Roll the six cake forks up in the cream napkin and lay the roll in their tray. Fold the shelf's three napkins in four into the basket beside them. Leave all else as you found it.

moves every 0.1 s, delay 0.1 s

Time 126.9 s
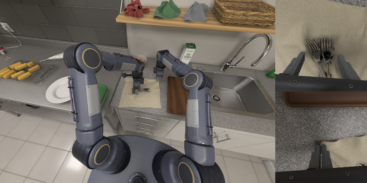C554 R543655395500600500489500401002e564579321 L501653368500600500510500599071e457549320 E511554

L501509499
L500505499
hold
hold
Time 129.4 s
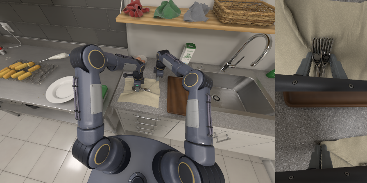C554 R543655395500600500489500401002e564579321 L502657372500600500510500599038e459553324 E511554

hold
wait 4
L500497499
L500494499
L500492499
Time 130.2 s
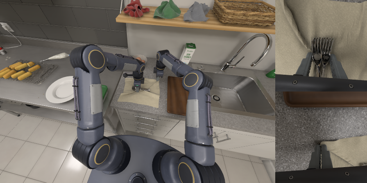C554 R543655395500600500489500401002e564579321 L502656372500600500510500599038e459553324 E511554

L500492499500500500493
L500492499500500500493
L500494499
L500497499500500500493
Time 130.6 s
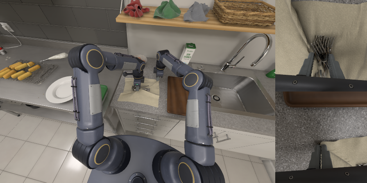C554 R543655395500600500489500401002e564579321 L502653372500600500510500599026e458551323 E511554

hold
L500499499500500500493
hold
L500500499500500500496
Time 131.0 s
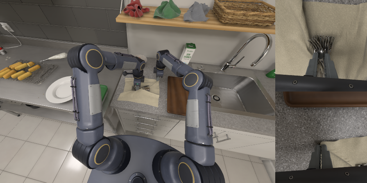C554 R543655395500600500489500401002e564579321 L502653372500600500510500599012e458551322 E511554

hold
L500499499500500500497
hold
hold
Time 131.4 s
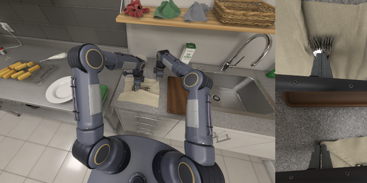C554 R543655395500600500489500401002e564579321 L502653372500600500510500599000e458551322 E511554

hold
L500494498
L499488498
L499486498
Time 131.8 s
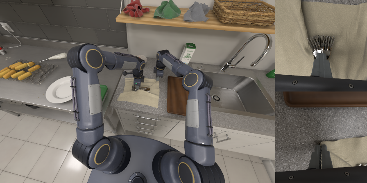C554 R543655395500600500489500401002e564579321 L502652372500600500510500599000e458551322 E511554

L498486498
L498487497
L498488496500500500508
L497488496500501500500
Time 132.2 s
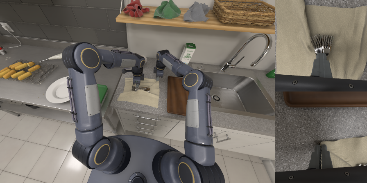C554 R543655395500600500489500401002e564579321 L501646371500600500510500599000e456549319 E511554

L495488495500502500513
L492489493500503500500
L491489491500503500508
L489489490500502500500
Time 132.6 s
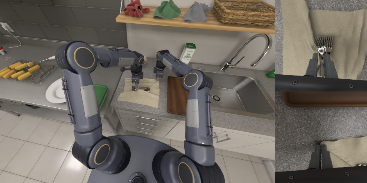C554 R543655395500600500489500401002e564579321 L499642369500600500513500599013e454546316 E511554

L488490488500502500506
L486490487500502500500
L485491485500502500507
L484491484500503500500
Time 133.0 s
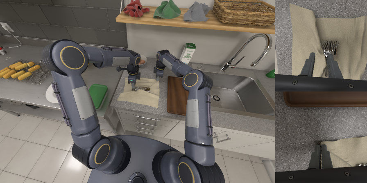C554 R543655395500600500489500401002e564579321 L494638365500600500516500599026e449543311 E511554

L485492485
L490495490500501500500
hold
hold
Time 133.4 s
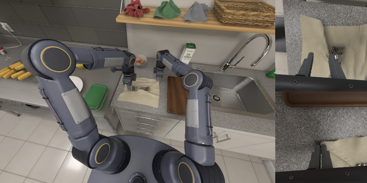C554 R543655395500600500489500401002e565579321 L488635360500600500519500598033e444539305 E511554

hold
L508506493500500500493
L515513486
L518516484
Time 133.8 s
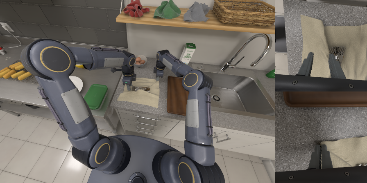C554 R543655395500600500489500401002e565579321 L489636359500600500519500598033e444539305 E511554

L516516485
L514516486500500500493
L512515489500500500493
L510515491500500500493
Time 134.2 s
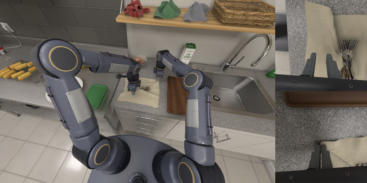C554 R543655395500600500489500401002e564579321 L495643353500600500519500598022e448540307 E511554

L507515494500500500493
L504516495500500500494
L503516497500500500496
L503516498500500500497
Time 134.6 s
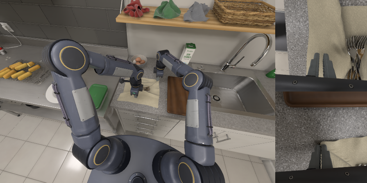C554 R543655395500600500489500401002e564579321 L499650350500600500519500598008e452542311 E511554

L502516498
L501513498
L501508498
L501503497
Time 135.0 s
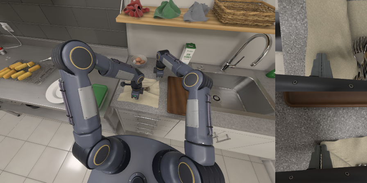C554 R543655395500600500489500401002e564579321 L499656350500600500519500598000e454544314 E511554

L500501496
L499500496
L499500495
L499501494
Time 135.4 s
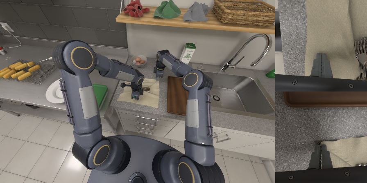C554 R543655395500600500489500401002e564579321 L500657349500600500519500598000e455544314 E511554

L499500493
L498500492
L498501492
L498501491
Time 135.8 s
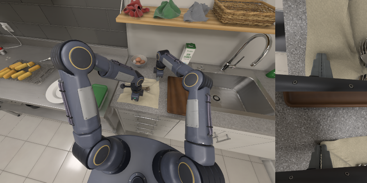C554 R543655395500600500489500401002e564579321 L499657346500600500519500598000e454543313 E511554

L498500490
L497500488
L497501488
L497501487
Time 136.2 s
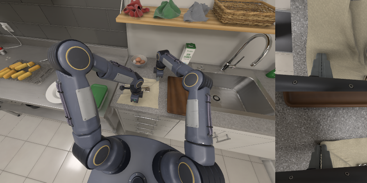C554 R543655395500600500489500401002e564579321 L498657343500600500519500598000e454542311 E511554

L498501487
L498501490
hold
hold
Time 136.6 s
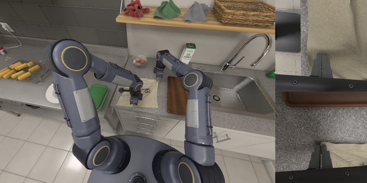C554 R543655395500600500489500401002e564579321 L498657339500600500519500598000e453541309 E511554

hold
R500499499500500500510 L499495498
R500499499500500500513 L499490498
L500487499
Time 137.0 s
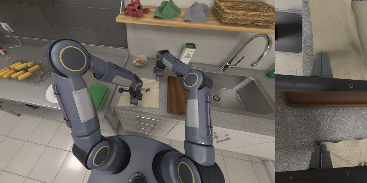C554 R543655395500600500489500401002e564579321 L497656338500600500519500598000e453541309 E511554

R500499499500500500514 L500487500
L500488499
L500489500500500500508
R500495499 L497489502
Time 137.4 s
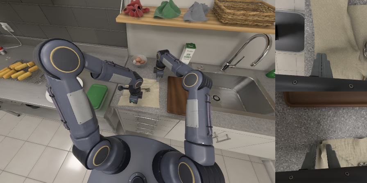C554 R543655395500600499489499401022e564579321 L497651338500600500519500598000e451539306 E511554

R501490500501500500504 L493488506500500500513
R501484501 L487487511
R500481501 L483487515500500500518
R500481501 L479488519
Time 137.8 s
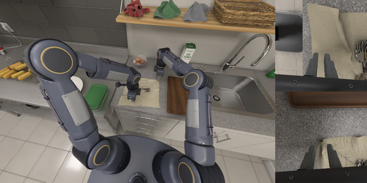C554 R543650396500600500489500401026e564578321 L494646342500600500519500598019e447538304 E511554

R500483500500500500508 L478489522500500500506
R499487497500501500500 L478490523
R498490494500502500507 L479490524501500500507
R496491490 L482492522
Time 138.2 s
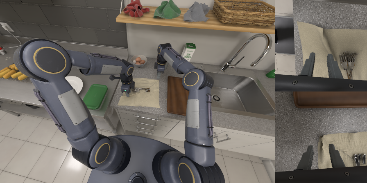C554 R543644395500600500488500401040e563576320 L484642352500600500519500598032e443538303 E511554

R494492486500502500506 L487494519500500500508
R492492480 L491496518
R491493476500502500507 L494497516500500500509
R489494472500502500500 L497497514
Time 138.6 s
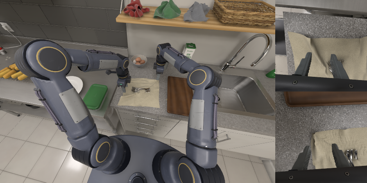C554 R540641389500600500486500401053e565570316 L479640360500600500519500598048e441540305 E511554

R487495469500502500506 L498497515501500500508
R486495466499502500500 L498498514
R486496464499502500506 L499498514500500501508
R484497461500502500500 L501498514
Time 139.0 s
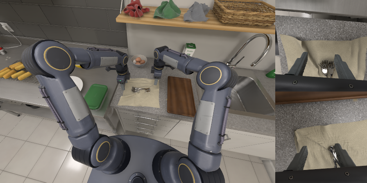C554 R534639376500600500483500402065e567560309 L478639367500600500519500598064e441542308 E511554

R484498461 L502499513
R490498474 L502499507
R497499490
hold
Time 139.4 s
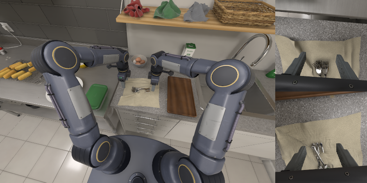C554 R529638364501600501481501402066e568551302 L479638372500600500519500598066e443544312 E511554

L500500499
R501499500500502500497 L500500500500499500497
R504499504500508500500 L498499504500492500500
R507499509500513500500 L496499509500484500500
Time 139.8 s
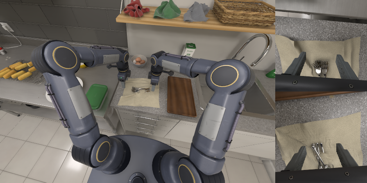C554 R530638364500600500479500402066e568552302 L478639372500600500518500598066e443544312 E511554

R509500512500516500500 L495499511501481500500
R510500512500517500500 L495499512501480500500
R509499511500517500497 L496499512500480500495
R509499511500517500500 L496499512500480500500
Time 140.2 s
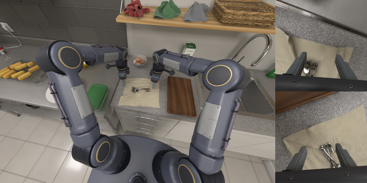C554 R533638369500600500457500410060e567553303 L476638377500600500489500599058e444545313 E511554

R508499511500517500497 L497499511500481500497
R508499511501517500500 L497499511500481500494
R507499512501517500497 L499500511500480500500
R507500512500517500500 L500499512501480500500
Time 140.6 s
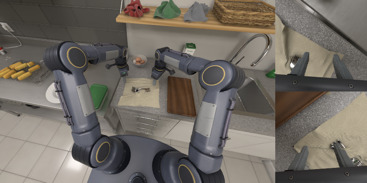C554 R536638375500600500435500424054e566555305 L475639382500600499462501592052e447547316 E511554

R505499511500517500497 L501499511501481500500
R505499511500516500500 L502499510500481500496
R504500511500517500497 L502499510500481500500
R504500512500517500500 L503500511500483500500
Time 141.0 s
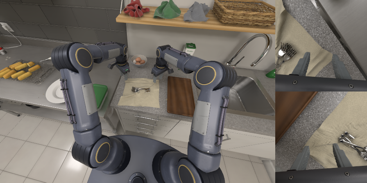C554 R539638380500600499419500442048e564558308 L475638387500600500437500577048e450549319 E511554

R504500511501517500500 L503501511500484500500
R504501511501517500497 L504501511500483500496
R503502511500517500500 L504501510501483500500
R503502512500517500497 L504502511501483500500
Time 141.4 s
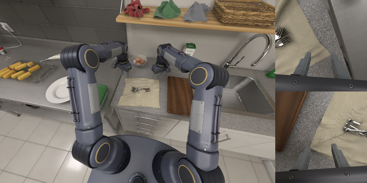C554 R540639385500600500407500465045e561561311 L477639393500600500419500559044e453551322 E511554

R503502511500517500500 L503502511500484500500
R503503511500517500500 L503503511500483500495
R502504511500517500500 L504503511500483500500
R502504511501518500497 L504503512500483500500
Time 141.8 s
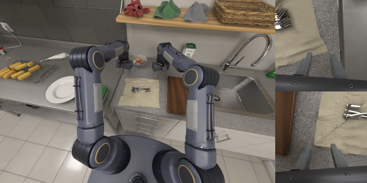C554 R541640391500600499401500489042e559566315 L478641398500600500407500538039e457555326 E511554

R502503511501517500500 L504503512500483500500
R501503510500516500500 L504503511501484500500
R501502506500510500500 L503502506500490500500
hold
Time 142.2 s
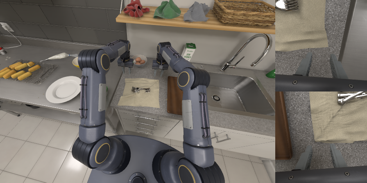C554 R542642396500600500401500513039e556572318 L480642403500600500401500515039e460559329 E511554

L500499499
R500499498500500500500
R500499499
hold
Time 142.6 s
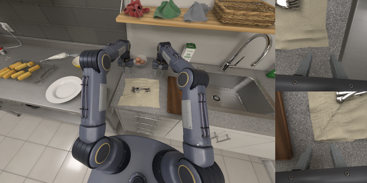C554 R542642396500600500401500514039e556573319 L480642403500600500401500514039e461560330 E511554

hold
R500507498501501500500 L500507497501497500500
R499515498 L501515496501494500500
R499518498500501500500 L501518496500493500500
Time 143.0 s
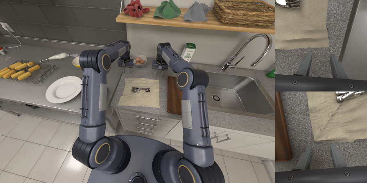C554 R542644396500600500401500515039e556573319 L480645403500600500401500511039e461560330 E511554

R499517499500502500500 L501516496500493500500
R500515499500502500500 L501515497500493500500
R500513498 L501512497500494500500
R500511498500501500500 L500511498500496500500
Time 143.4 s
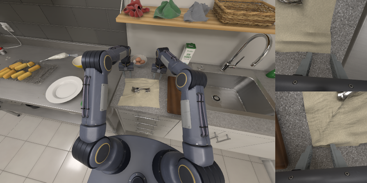C554 R541651396500600500401500517039e556575320 L480652402500600500400500501039e462561331 E511554

R500509498 L500509498
R500508499 L500508499
R501507499500500500497 L501507499
R501506499500500500508 L501506499
